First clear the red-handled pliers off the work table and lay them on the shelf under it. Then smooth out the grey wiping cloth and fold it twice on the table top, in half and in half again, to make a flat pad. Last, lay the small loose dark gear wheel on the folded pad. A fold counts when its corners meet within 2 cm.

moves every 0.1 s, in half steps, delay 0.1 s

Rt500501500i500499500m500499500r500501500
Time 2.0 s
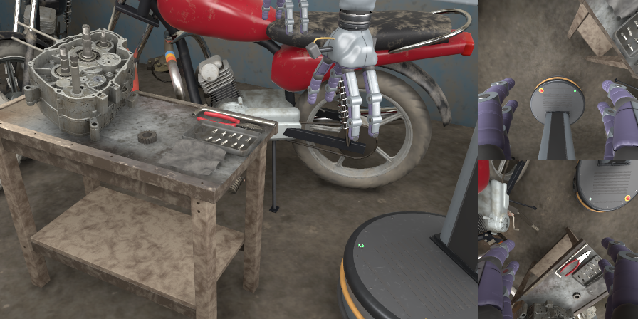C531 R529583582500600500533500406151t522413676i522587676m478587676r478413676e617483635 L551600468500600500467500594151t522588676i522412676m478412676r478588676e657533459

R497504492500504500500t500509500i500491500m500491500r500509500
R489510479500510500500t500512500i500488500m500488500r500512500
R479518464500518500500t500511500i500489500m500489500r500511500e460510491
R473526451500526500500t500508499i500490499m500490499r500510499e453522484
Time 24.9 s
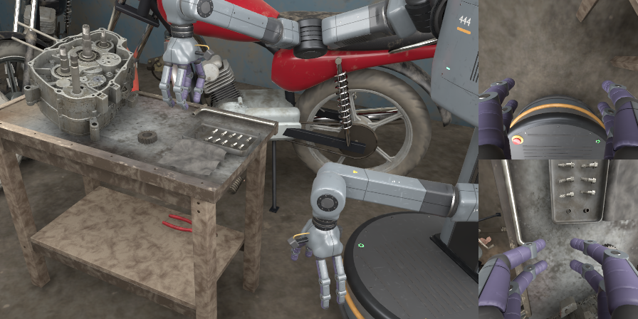C531 R457630545499600495456495410043t522469676i522531676m478531676r478469676e550598595 L551719468500600500467500594151t522588676i522412676m478412676r478588676e657651459

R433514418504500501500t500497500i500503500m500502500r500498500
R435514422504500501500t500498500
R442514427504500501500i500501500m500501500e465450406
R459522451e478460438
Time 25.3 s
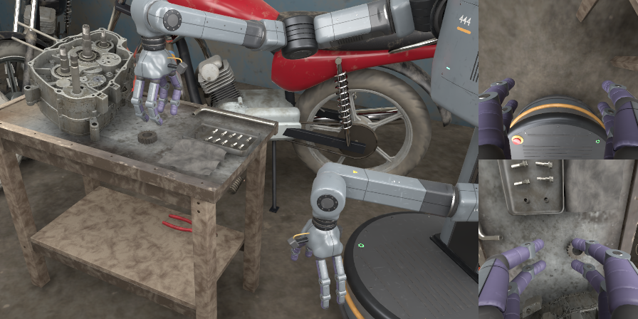C531 R444632530501600499456499410049t522466676i522534676m478534676r478467676e538591571 L551719468500600500467500594151t522588676i522412676m478412676r478588676e657651459

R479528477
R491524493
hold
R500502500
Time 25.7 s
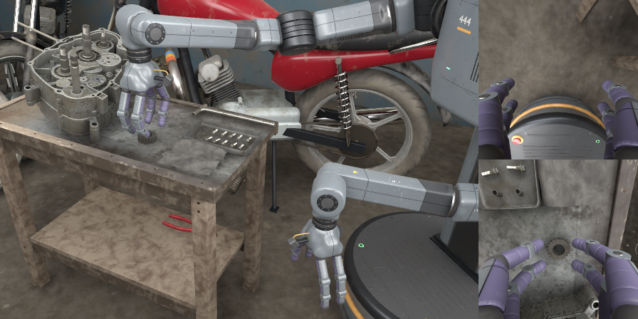C531 R437636521501600500456501410050t522466676i522535676m478534676r478466676e536585561 L551719468500600500467500594151t522588676i522412676m478412676r478588676e657651459

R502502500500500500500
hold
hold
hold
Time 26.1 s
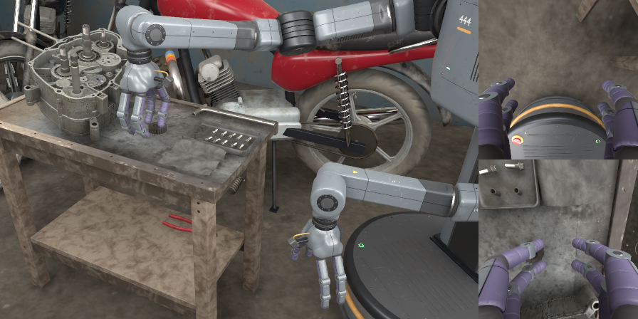C531 R436637521500600500456500410050t522466676i522535676m478534676r478466676e536586562 L551719468500600500467500594151t522588676i522412676m478412676r478588676e657651459

hold
R503498510
R507498523
R512498541
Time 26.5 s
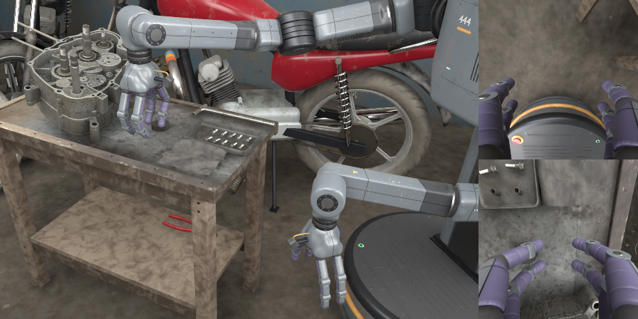C531 R437637521500600500456500410050t522466676i522535676m478534676r478466676e536586563 L551719468500600500467500594151t522588676i522412676m478412676r478588676e657651459

R515496554
R518494562
R520498562
R514502543
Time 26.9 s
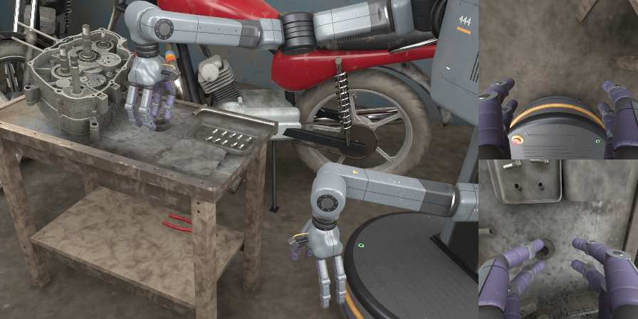C531 R439636531500600500456500410050t522466676i522535676m478534676r478466676e538589574 L551719468500600500467500594151t522588676i522412676m478412676r478588676e657651459

R507504521
R503504506
hold
hold
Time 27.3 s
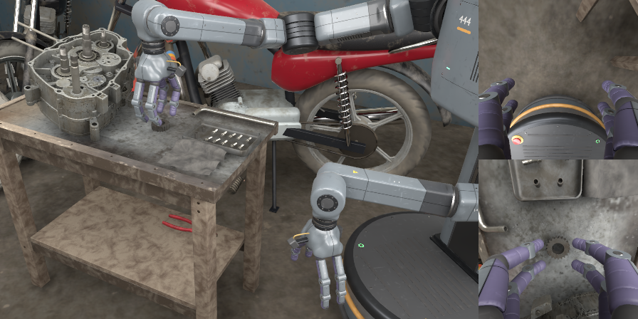C531 R442637538500600500456500410050t522466676i522535676m478534676r478466676e540591580 L551719468500600500467500594151t522588676i522412676m478412676r478588676e657651459

hold
R502512500500498500500
R506524499
R506528499
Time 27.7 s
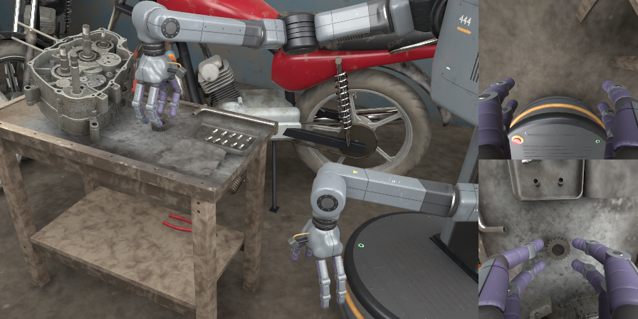C531 R442638538500600500456500410050t522466676i522535676m478534676r478466676e541591580 L551719468500600500467500594151t522588676i522412676m478412676r478588676e657651459

R502524500
R500512500
hold
Rt500504500i500495500m500496500r500505500
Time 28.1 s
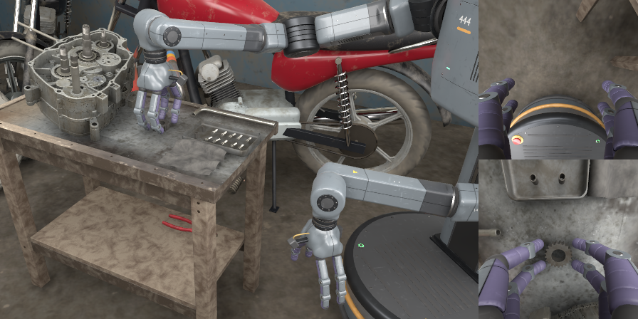C531 R443643538500600500456500410050t522466676i522535676m478534676r478466676e541593580 L551719468500600500467500594151t522588676i522412676m478412676r478588676e657651459

Rt500505500i500494500m500495500r500506500
R500500500t500505500m500495500r500506500
Rt500505500i500494500m500495500r500506500
Rt500505500i500494500m500495500r500506500
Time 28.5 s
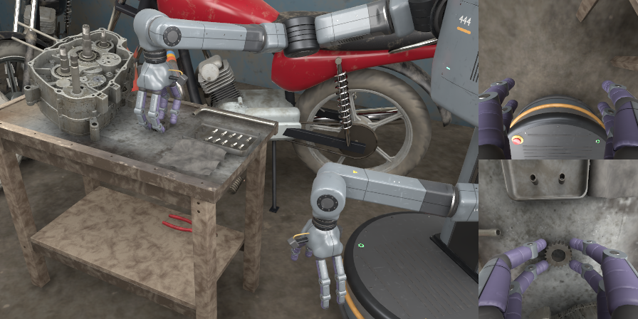C531 R443643538500600500456500410039t522471676i522529676m478529676r478472676e541593580 L551719468500600500467500594151t522588676i522412676m478412676r478588676e657651459

Rt500505500i500494500m500495500r500506500
Rt500505500i500494500m500500499r500501500
Rt500504499i500494498m500494498r500507498
Rt500512495i500481492m500481493r500520492
Rt500516494i500476490m500474491r500527489
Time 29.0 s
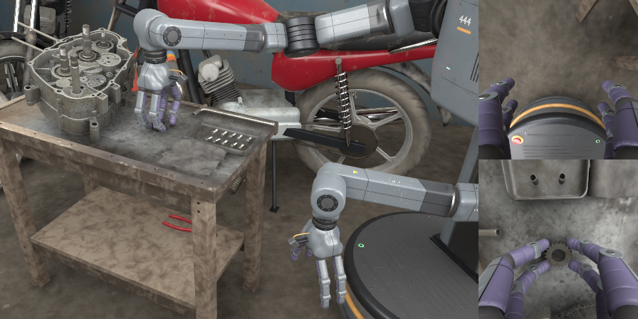C531 R443643538500600500456500410030t522475676i522524677m478528676r478474677e541593580 L551719468500600500467500594151t522588676i522412676m478412676r478588676e657651459

hold
Rt499513495i500479492m500477492
hold
Rt499512495
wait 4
R500496500
hold
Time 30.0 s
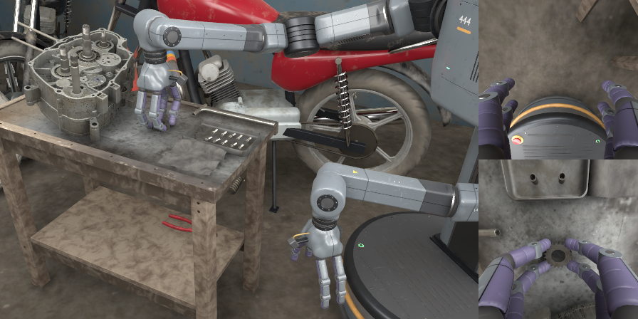C531 R443643538500600500456500410023t523479675i522521675m478525675r478476676e541593580 L551719468500600500467500594151t522588676i522412676m478412676r478588676e657651459

hold
hold
R505488507
R508480515
R514484530
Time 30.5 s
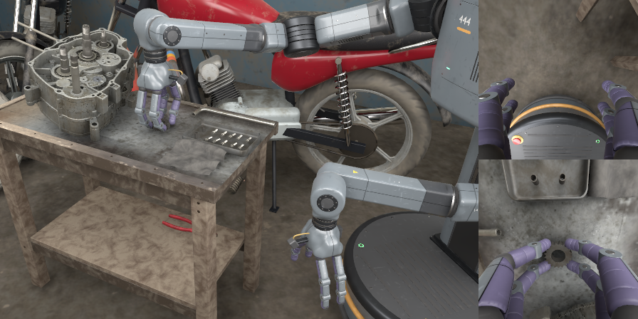C531 R443643538500600500457500410023t523479675i522521675m478525675r478476676e542593581 L551719468500600500467500594151t522588676i522412676m478412676r478588676e657651459

R519496540t499513495i500478491m500476491r500527489
R514508530t499516494i501475489m501473489r501530487
R506514513t499513495i500479492m500478492r500525490
R502512502t500504499i500493498m500492498r500508498
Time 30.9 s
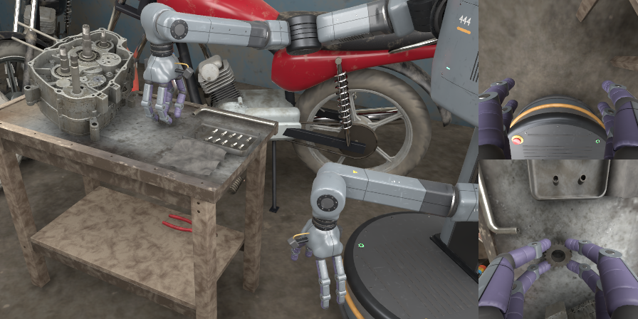C531 R446641546500600500456500410023t523479675i522521675m478525675r478476676e544594588 L551719468500600500467500594151t522588676i522412676m478412676r478588676e657651459

Rt500499500i500501500m500501500r500499500
Rt500498500i500502500m500502500r500498500
Rt500497500i500503500m500503500r500497500
Rt500496500i500504500m500504500r500497500
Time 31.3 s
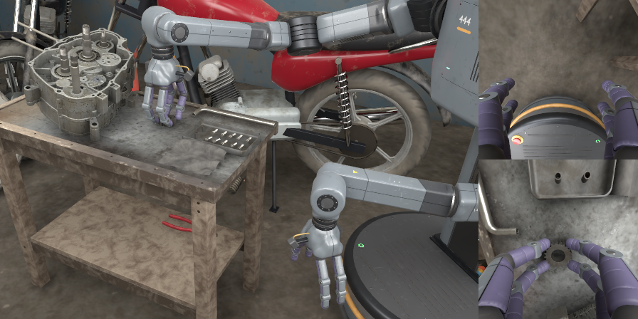C531 R446643546500600500456500410027t523477675i522523675m478527675r478474676e545595588 L551719468500600500467500594151t522588676i522412676m478412676r478588676e657651459

Rt499492500i500509500m500507500r500493499
Rt499492500i500507500m500505500r500493499
Rm500502500r500496499
Rt500498500r500499500
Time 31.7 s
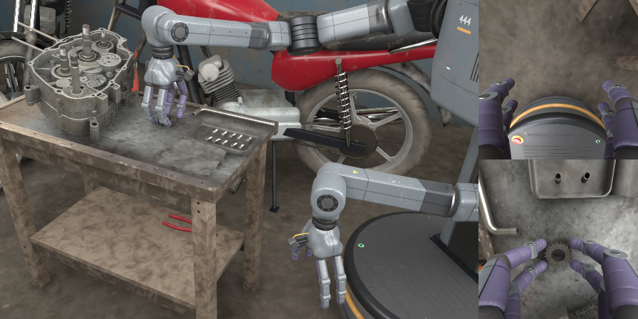C531 R446642546500600500456500410039t523471675i522529676m478532675r478469676e545595588 L551719468500600500467500594151t522588676i522412676m478412676r478588676e657651459

R502498500
R502484500
R502468498t500499500
R506456485t500503500i500495499m500495499r500505499
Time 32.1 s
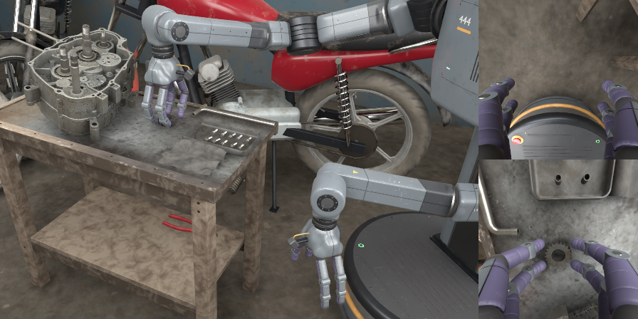C531 R447642546500600500457500410046t522467675i522532676m478533676r478467676e545594588 L551719468500600500467500594151t522588676i522412676m478412676r478588676e657651459

R514456468t500502500i500498500m500497500r500503500
R525474444t500503500i500495499m500495499r500506499e495496493
R534492423t500509498i500486497m500486497r500514497
R537500414t500500501i500500501m500500501r500501500
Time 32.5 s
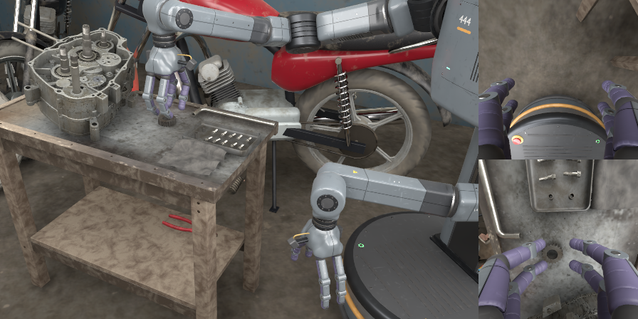C531 R450633539500600500456500410041t522469675i522529675m478529675r478470675e544593587 L551719468500600500467500594151t522588676i522412676m478412676r478588676e657651459

R539500412t500506499i500492499m500492499r500508499
R539500412t500500501i500504502m500504502r500496502
R539500414t500503499i500495499m500495499r500504499e492504473
R539500414t500500501i500502501m500502501r500498501e489488481
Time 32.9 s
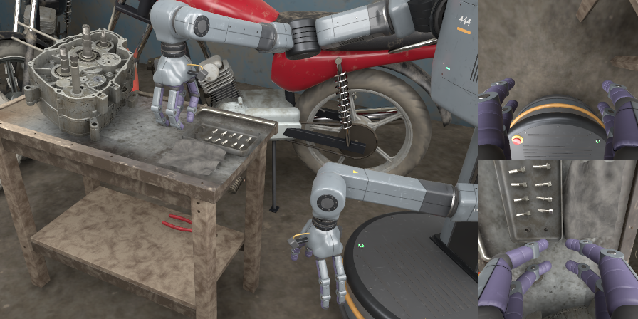C531 R457633522500600500456500410029t522474675i522522675m478523675r478477674e543596581 L551719468500600500467500594151t522588676i522412676m478412676r478588676e657651459

R537500414t500502500i500495499m500495499r500505499e487482480
R536502419t500509498i500486496m500486496r500514496
R533504427t499500500i500500501m500500501r500499500
R520514457t500507498i500491498m500491498r500508498
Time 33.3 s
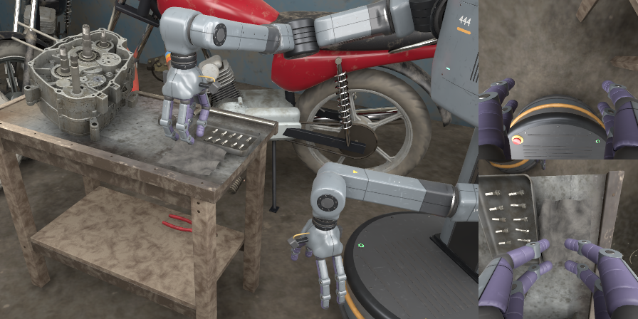C531 R466633501500600501456500410021t522478675i522518674m478518674r478482674e540594576 L551719468500600500467500594151t522588676i522412676m478412676r478588676e657651459

R506522487t500497502i500509503m500508503r500492503
R500516500
Ri500508502r500493503
hold
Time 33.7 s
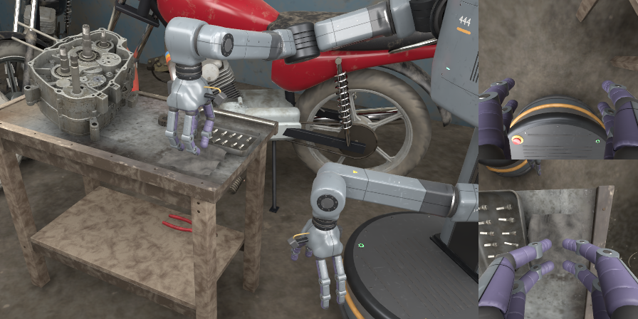C531 R469637495500600500456500410021t522479675i522519675m478519675r478480675e540596573 L551719468500600500467500594151t522588676i522412676m478412676r478588676e657651459

hold
R498516498500498500500
R497530496
R499530496
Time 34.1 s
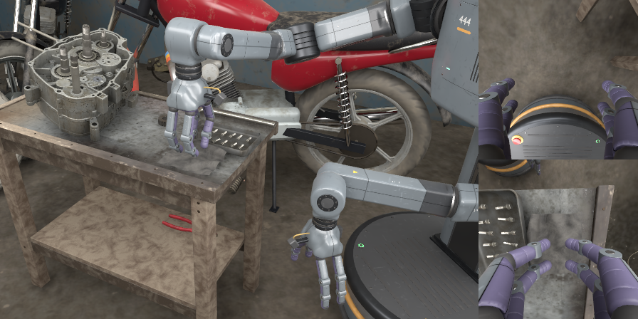C531 R469638495500600500457500410025t522477676i522522676m478522676r478477676e540596573 L551719468500600500467500594151t522588676i522412676m478412676r478588676e657651459

R500520498
R500512500
hold
hold
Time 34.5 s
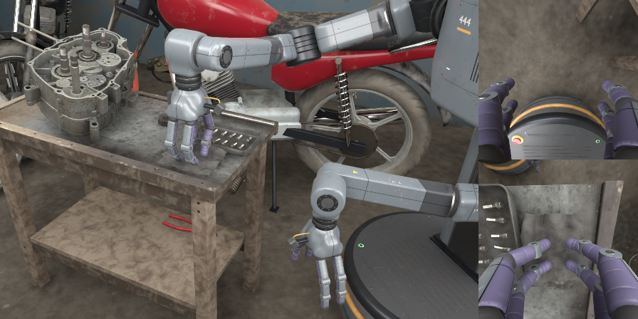C531 R469643495500600500457500410025t522477676i522522676m478522676r478477676e541598572 L551719468500600500467500594151t522588676i522412676m478412676r478588676e657651459

hold
Rt500499500i500501500m500502500r500499500
hold
R498500498i500501500m500501500
R493502495
R487502492
R481500492
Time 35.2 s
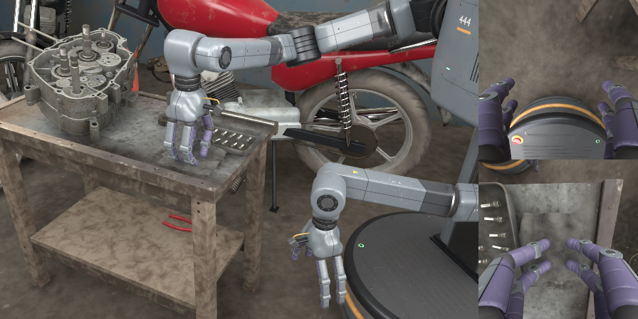C531 R468643494500600500457500410027t522477676i522523676m478524676r478476676e541598571 L551719468500600500467500594151t522588676i522412676m478412676r478588676e657651459

R476500499i500501500
R467502510
R460502517
R458502520
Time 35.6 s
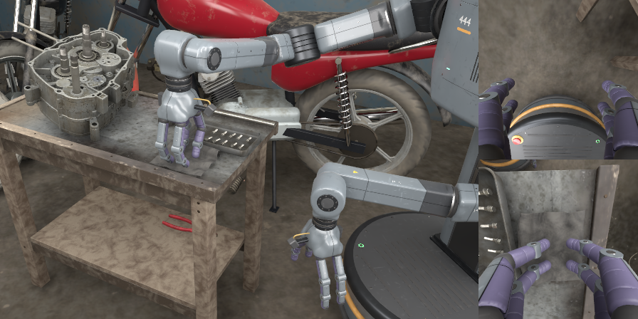C531 R462643494500600500457500410028t522477676i522524676m478524676r478477676e539596568 L551719468500600500467500594151t522588676i522412676m478412676r478588676e657651459

R459502522t500499500m500501500r500498500
R459504522
R459504522t500498500i500501500m500503500r500497500
R459502524t500499500i500502500
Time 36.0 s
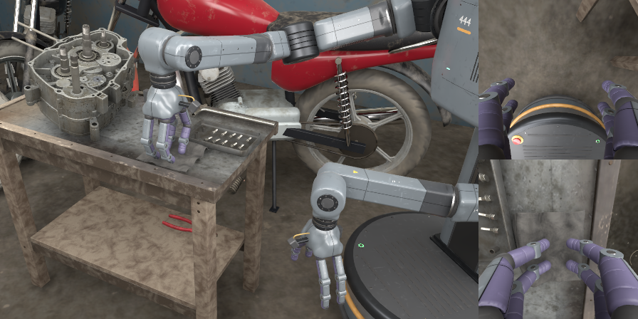C531 R454643498500600500457500410028t522476676i522524676m478523676r478476676e538593564 L551719468500600500467500594151t522588676i522412676m478412676r478588676e657651459

R459504526t500498500i500503500m500504500r500496500
R461504525
R461504525t500497500i500505501m500505501r500495501
R461504527t500497500m500505501r500495501
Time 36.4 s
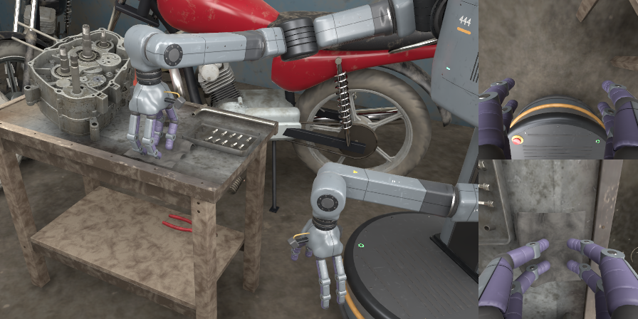C531 R445644504501600500457500410030t522475676i522525675m478525675r478475675e536589559 L551719468500600500467500594151t522588676i522412676m478412676r478588676e657651459

R461504527t500495500i500506501m500506501r500494501
R462504529t500498500m500506501r500494501
R468504529t500498500i500505500m500506501r500494501
R477504523i500504500m500506501r500494501
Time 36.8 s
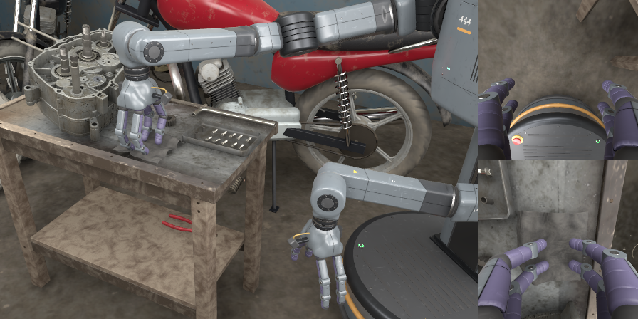C531 R436644510501600500457500410040t522471676i522529676m478529676r478471676e535584552 L551719468500600500467500594151t522588676i522412676m478412676r478588676e657651459

R491504511i500504500
R508504497r500495501
R515496490t500499501m500505501r500495501
R511482492t500499501
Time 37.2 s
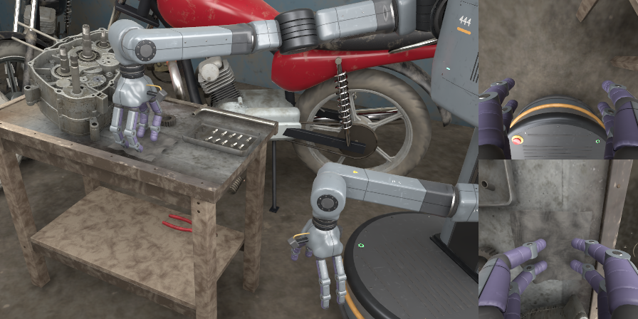C531 R433643513500600500457500410044t522470676i522533676m478532676r478469676e535582551 L551719468500600500467500594151t522588676i522412676m478412676r478588676e657651459

R504480497t500499500i500499500m500501500r500499500
Ri500498500m500497499r500503499
Ri500497500m500496499r500504499
hold
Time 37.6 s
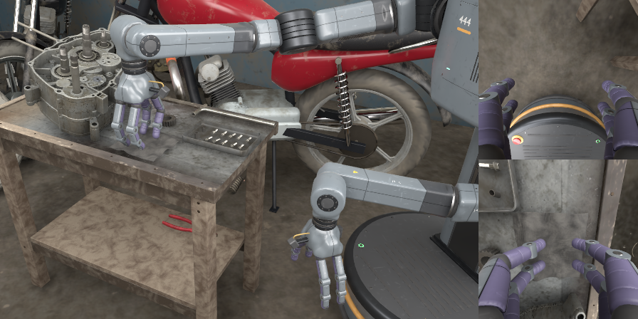C531 R435641512500600500457500410045t522469676i522533676m478535676r478466676e535583553 L551719468500600500467500594151t522588676i522412676m478412676r478588676e657651459

Rm500498500
R502498500t500502500i500498500m500498500r500502500
R506498503t500508498i500489497m500489497r500511497
R507500505t500504500i500496500m500495500r500505500
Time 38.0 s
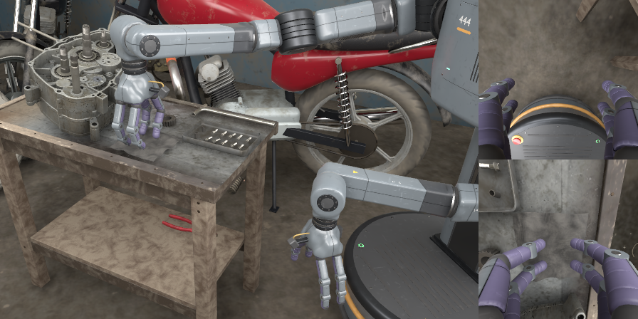C531 R435641512500600500457500410043t522469676i522531676m478531676r478469676e535583553 L551719468500600500467500594151t522588676i522412676m478412676r478588676e657651459

R507502507500502500500t500506498i500491498m500491498r500509498
R506506503t500499501i500502502m500501502r500498502
R504512501t500505499i500493499m500493499r500507499
R500512502t500498501i500504501m500503501r500497501
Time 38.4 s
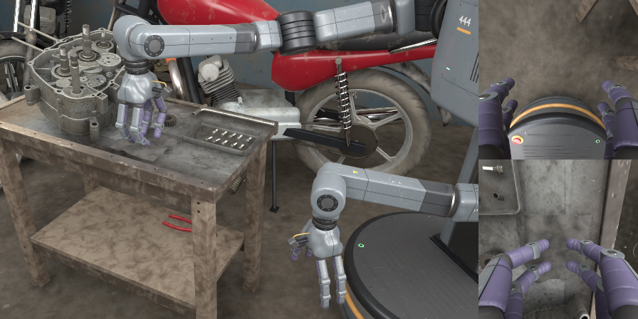C531 R436641513500600500457500410029t522475675i522523674m478523674r478477674e535585557 L551719468500600500467500594151t522588676i522412676m478412676r478588676e657651459

Rr500497501
Ri500505501m500505501
hold
hold
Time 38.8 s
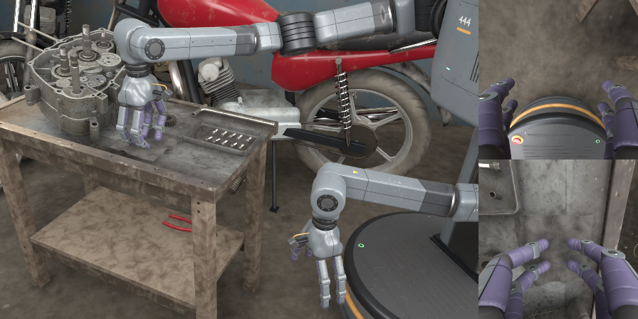C531 R436643513500600500457500410032t522474675i522525675m478525675r478475676e535585557 L551719468500600500467500594151t522588676i522412676m478412676r478588676e657651459

R500502500t500499500i500501500m500502500r500498500
hold
R499502496i500501500r500499500
R497500490
R496500482
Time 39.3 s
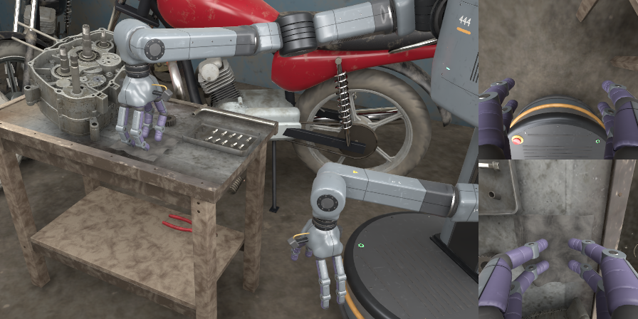C531 R436643513500600500456500410035t522473676i522527676m478528676r478472676e535585556 L551719468500600500467500594151t522588676i522412676m478412676r478588676e657651459

R495502478
R495502478
R497502480
R500502486
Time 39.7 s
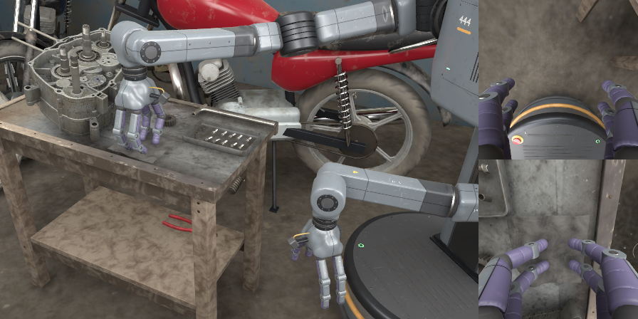C531 R435643509500600500456500410035t522473676i522527676m478528676r478472676e535583551 L551719468500600500467500594151t522588676i522412676m478412676r478588676e657651459

hold
hold
hold
hold
R500490502500502500500i500499500m500499500r500502500
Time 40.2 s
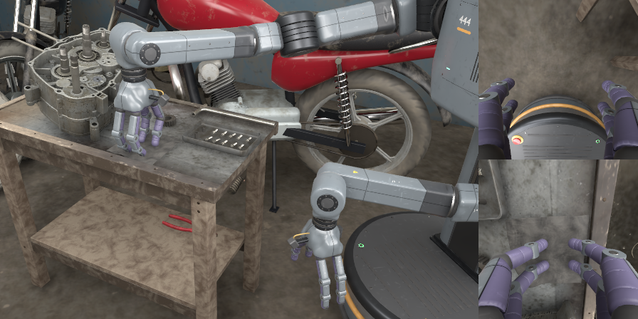C531 R435643507500600500456500410035t522473676i522527676m478528676r478473676e535583549 L551719468500600500467500594151t522588676i522412676m478412676r478588676e657651459

R501480504498506500500t500506499i500491498m500491498r500510498
R502480512498516500500t500502500i500497500m500497500r500503500
R505490522500526500500t500505499i500493498m500493498r500508498
R507498523500528500500t500512496i500483494m500483494r500518494
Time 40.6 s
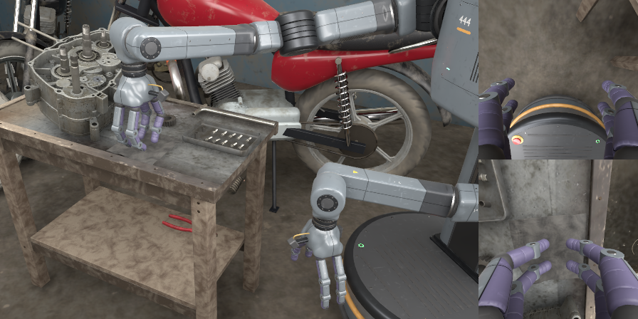C531 R435640508500600499451499413027t522476675i522522675m478523675r478478675e535583551 L551719468500600500467500594151t522588676i522412676m478412676r478588676e657651459

R507500519500532500500t500502500i500497500m500497500r500503500
R504498512500552498500t500497502i500506503m500505503r500493502
R502498502500574498500t500493503
R500500498500584500500
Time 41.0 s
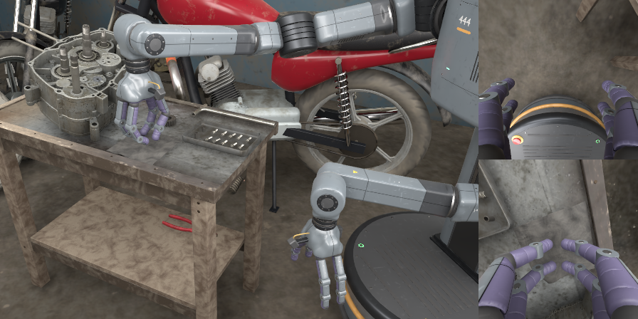C531 R436640513500600499427500431018t522480675i522517674m478517674r478484674e535586556 L551719468500600500467500594151t522588676i522412676m478412676r478588676e657651459

R500500500500586500500
R500498500500586500500e499502496
R500500500500586500500
R500500500500586500500
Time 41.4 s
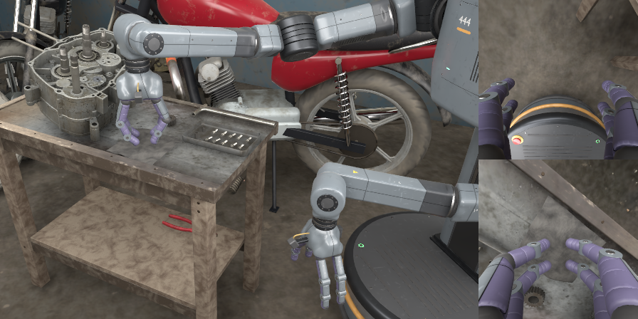C531 R436640512500600499401500489027t522477676i522523676m478523676r478477675e536587554 L551719468500600500467500594151t522588676i522412676m478412676r478588676e657651459

R500502500500580500500
R500510500500550500500
R502516500
R500520500
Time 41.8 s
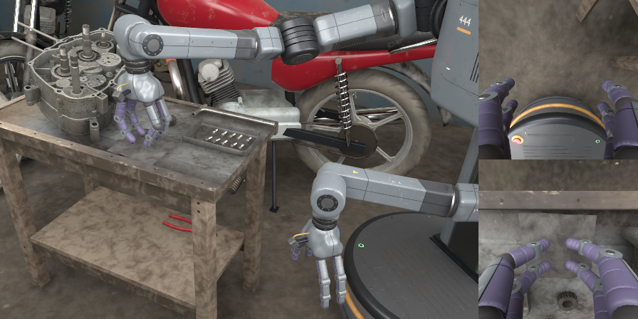C531 R436641512500600499410500543027t522477676i522523676m478523676r478477675e536589553 L551719468500600500467500594151t522588676i522412676m478412676r478588676e657651459

R500520500
hold
R500510500
Rt500505500i500495500m500495500r500504500
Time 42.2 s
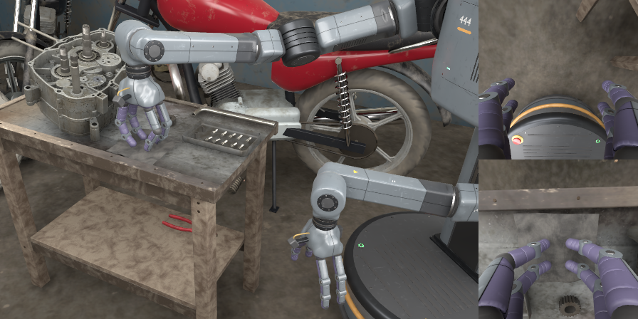C531 R436644512499600500410500543027t522477676i522523676m478522676r478477675e537590553 L551719468500600500467500594151t522588676i522412676m478412676r478588676e657651459

hold
Rt500505500i500495500
Rt500505500i500495500m500496500r500504500
Rt500504500i500496500m500496500
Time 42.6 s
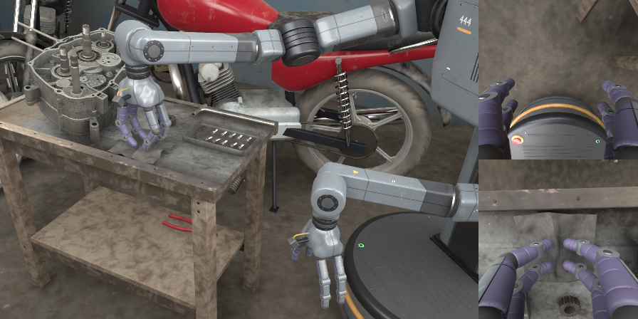C531 R436644512499600499410500543017t522482676i522518676m478518675r478481675e536590553 L551719468500600500467500594151t522588676i522412676m478412676r478588676e657651459

Rt500504501i500496501r500503501
Rt500504501i500496501m500497501r500503501
Rt500504500i500496500m500497501r500503501
Rt500505500i500495500m500496501r500504501
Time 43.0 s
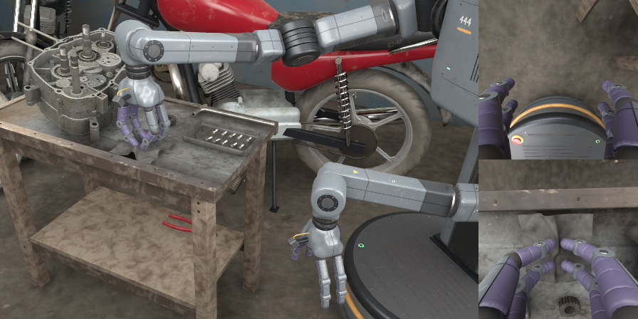C531 R436644512499600499410500543006t522488676i522513676m478514675r478484676e536590553 L551719468500600500467500594151t522588676i522412676m478412676r478588676e657651459

Rt500505500i500495500m500495500r500504500
Rt500505500i500495500m500496500r500505500
Rt500503500i500494500m500495500r500505500
Rt500501499i500498499m500495500r500505500
